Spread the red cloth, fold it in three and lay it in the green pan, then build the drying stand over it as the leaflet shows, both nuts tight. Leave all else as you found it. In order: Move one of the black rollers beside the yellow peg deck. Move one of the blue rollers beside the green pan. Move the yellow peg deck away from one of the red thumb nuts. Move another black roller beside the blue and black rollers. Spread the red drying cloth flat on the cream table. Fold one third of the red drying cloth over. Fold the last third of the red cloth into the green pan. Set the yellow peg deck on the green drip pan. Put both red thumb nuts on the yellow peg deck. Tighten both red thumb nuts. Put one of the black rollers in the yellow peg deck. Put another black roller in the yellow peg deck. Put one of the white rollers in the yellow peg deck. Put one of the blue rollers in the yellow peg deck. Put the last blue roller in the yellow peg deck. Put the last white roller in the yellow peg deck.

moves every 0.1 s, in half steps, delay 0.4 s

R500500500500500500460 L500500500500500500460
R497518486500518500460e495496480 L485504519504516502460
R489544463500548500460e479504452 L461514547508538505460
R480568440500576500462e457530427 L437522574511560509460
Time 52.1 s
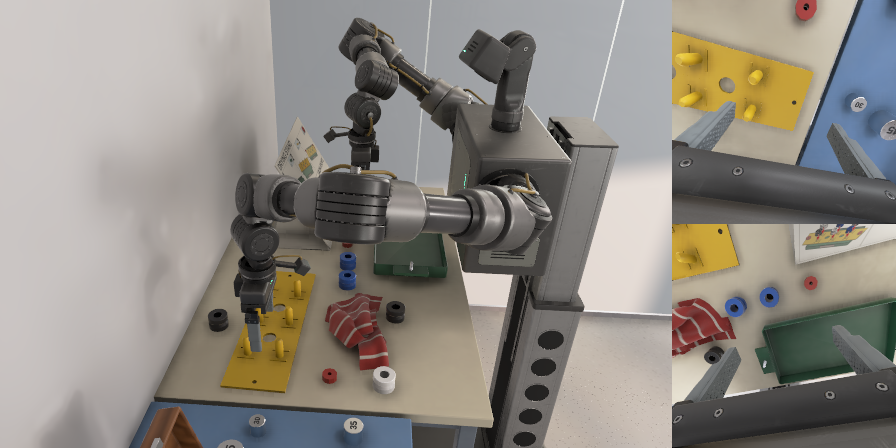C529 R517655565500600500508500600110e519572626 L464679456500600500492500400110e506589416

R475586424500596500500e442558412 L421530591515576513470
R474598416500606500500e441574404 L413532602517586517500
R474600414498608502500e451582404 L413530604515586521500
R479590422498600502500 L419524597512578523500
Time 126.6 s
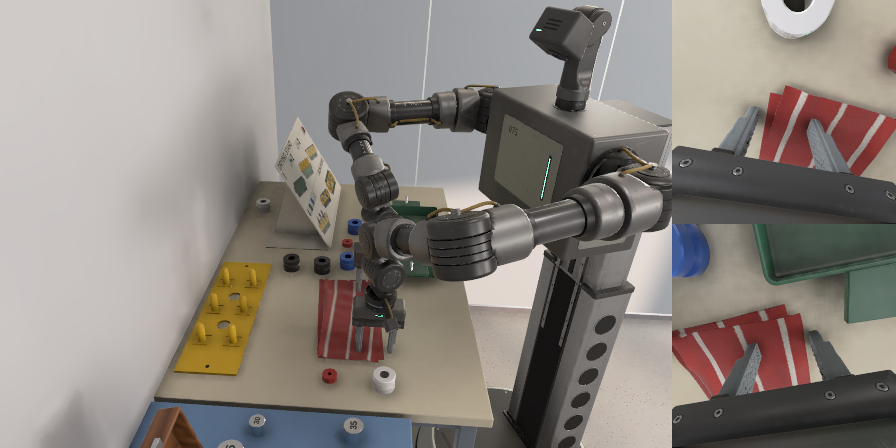C529 R525710530495600500600505496059e508609578 L523710474495600500400495504058e550611427

R487504501501500503490 L487502499499500502490
R487504501500498504492 L489502500499500502495
R487504501500500504500 L489502500501500503500
R488504501500502504492 L489502500501500503490
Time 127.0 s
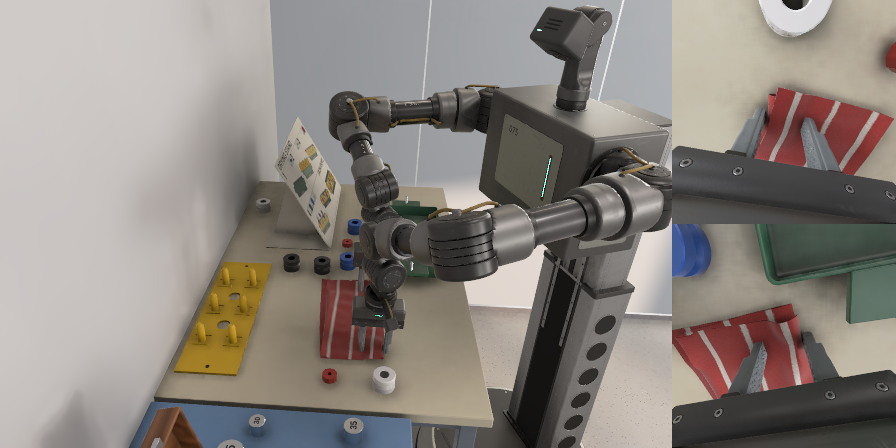C529 R524710530494600500600506496035e509609578 L521710474494600500400494504033e550611427

R486504502 L489502500500500504492
R488504501500498504493 L491502500500498504490
R487504501499500506500 L491504500499500506500
R490504502500502509493 L491504500501502507493
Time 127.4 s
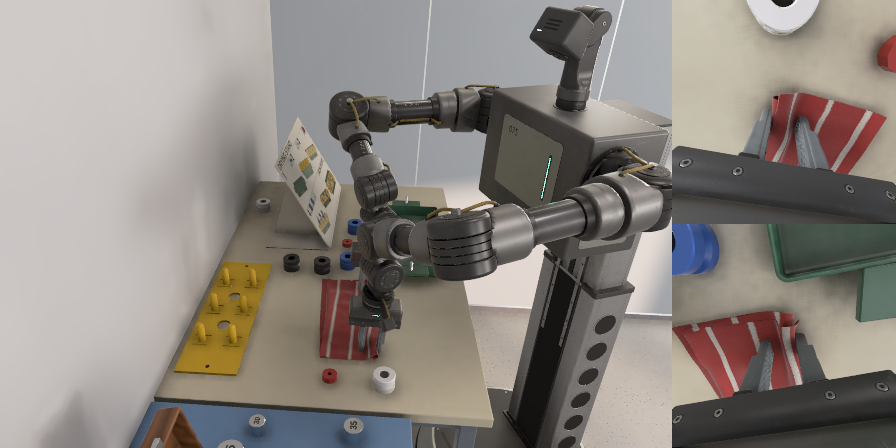C529 R522710530492600500600508496021e509609578 L520710474492600501400492504024e550611427

R488504501501500512500 L489502500502500510500
R488504501501498512494 L489504500501498512494
R486504502501500512494 L491504500500500511494
R488506501500502509495 L489504500500502509495
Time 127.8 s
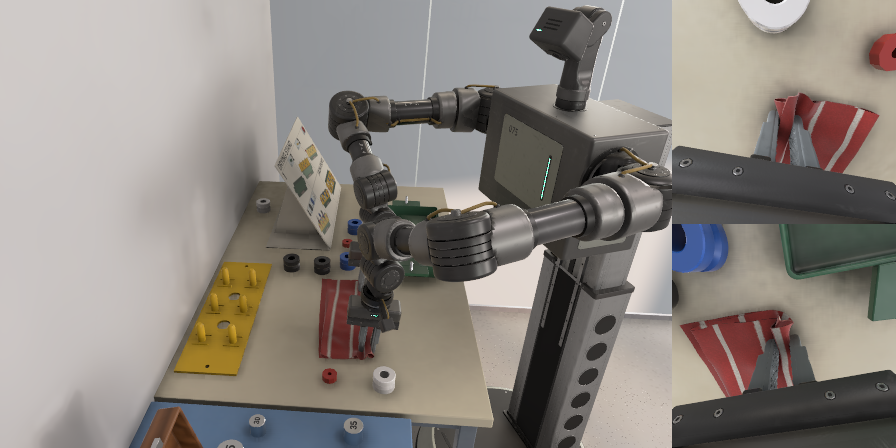C529 R520710530487599500599513496013e509608577 L518710475487599500401487504012e550611427

R490504502499500506495 L489504500500500504500e500498500
L492502499e498494504
R495502502 L494500499
R495500502500502500500 L498498499
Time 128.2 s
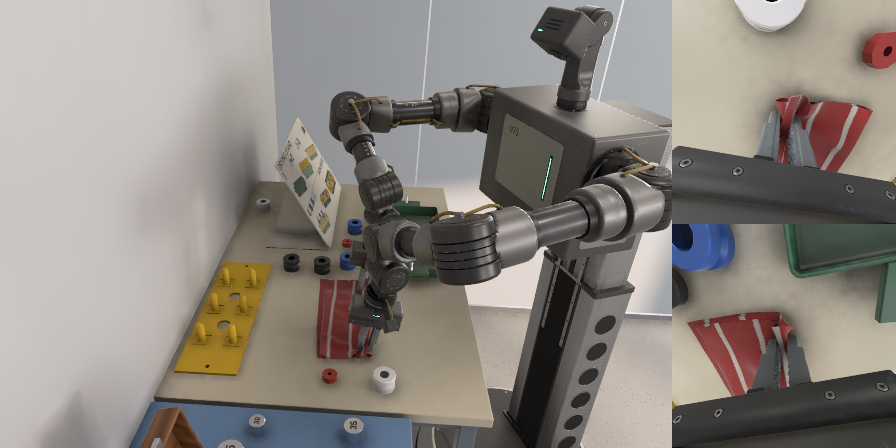C529 R519710530480598501598520496008e509608575 L517710475480598501402480504011e551612425

hold
L500498500500502500500
R502498501
hold
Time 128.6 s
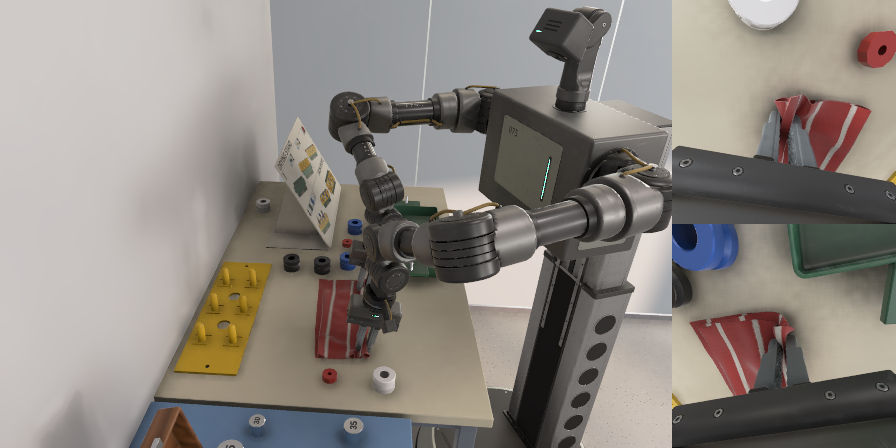C529 R518709530479598500598521496008e509608575 L516710475480598501402480504011e550611425

R500500500
R498496499 L500496500
R497488501e500484496 L498486499
R497472501 L496472498
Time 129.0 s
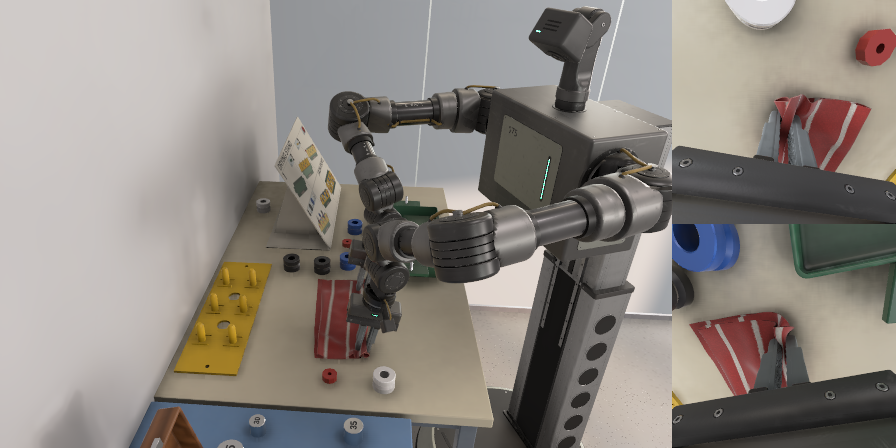C529 R518709530479598500598521496008e509608575 L516709475480598501402479505011e550611425

R496458500 L496460498
R496452500 L496452500
R493450501 L495450502
R493456501 L493456501
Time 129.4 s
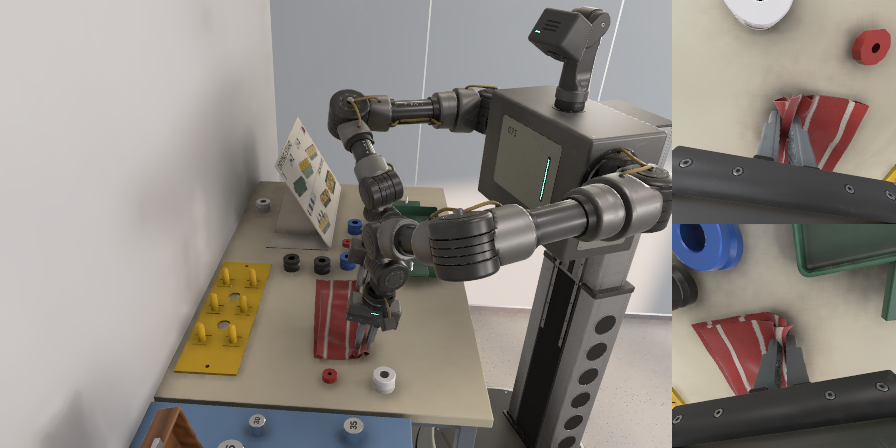C529 R517706530479598500598521496008e509605575 L515706475480598501402479504011e551609425

R496470500 L496470500
R498484499 L498482499
hold
R500498500
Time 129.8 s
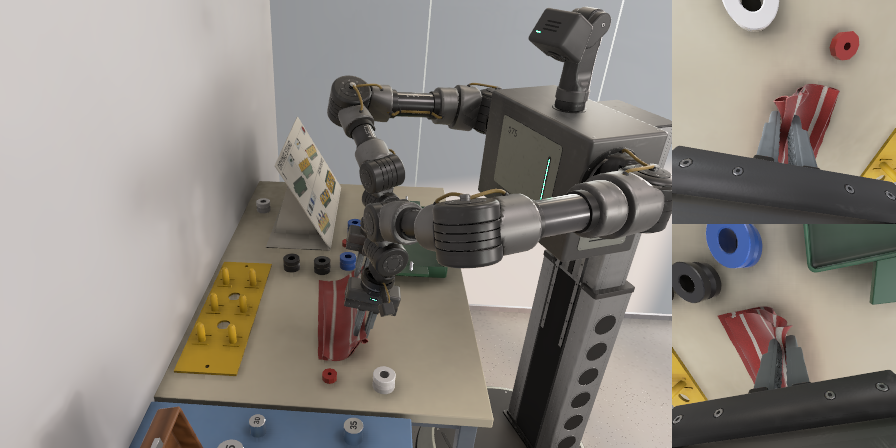C529 R516696531479598500598521496008e509597577 L514697475479598501402479504011e551602424

hold
hold
hold
hold
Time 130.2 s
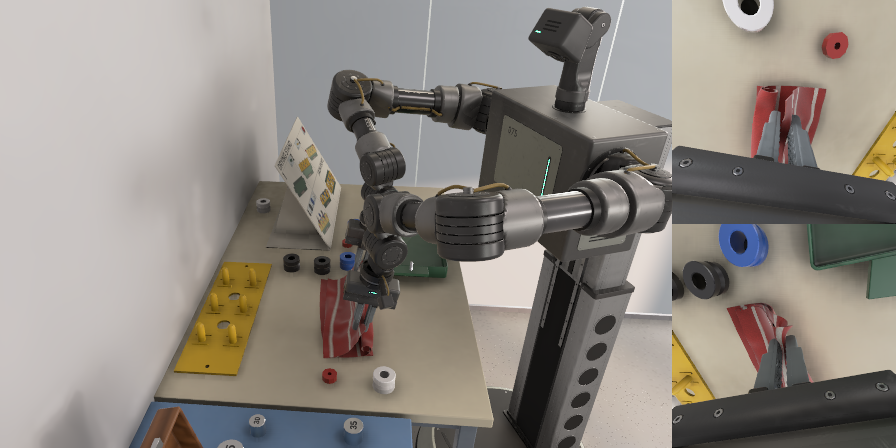C529 R516694530479598500598521496008e509595577 L514694475480598501402480504011e551600424

R499500502
hold
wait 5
L506516501499500497500
L515532500501500494500
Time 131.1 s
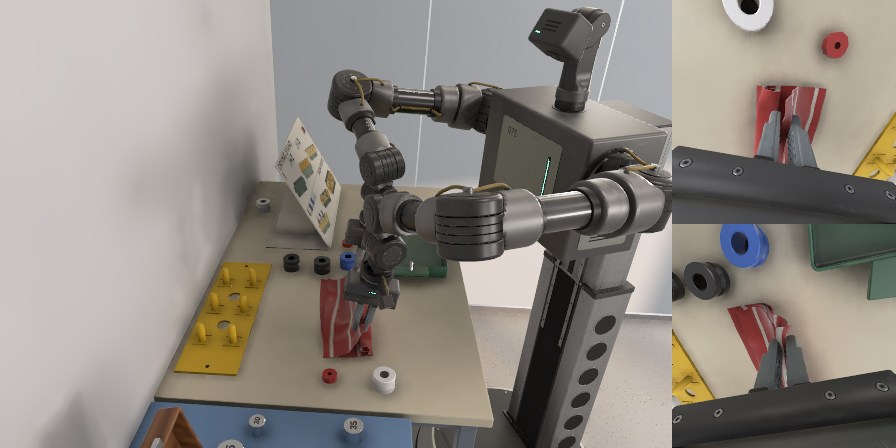C529 R516694531479598500598521496008e509595577 L514694475480598501402480504011e551600424

L517538501500500489500e497524503
L515534500500500489514e496516509
L511522500501500494500
L509510500500498496531
L502496501500498496500
